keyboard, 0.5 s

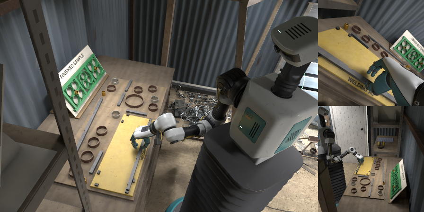R -17 895 705, -4 100 2, -98 -4 18, 22, tips 15 28 124, 24 66 125, 6 65 125, -10 41 63, -22 40 56. Base. Camera 959, 6 66 75, 100 -9 0

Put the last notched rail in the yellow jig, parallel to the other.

> a72 r7 w42 k1 q1 ring 0 0 3 little 1 0 2
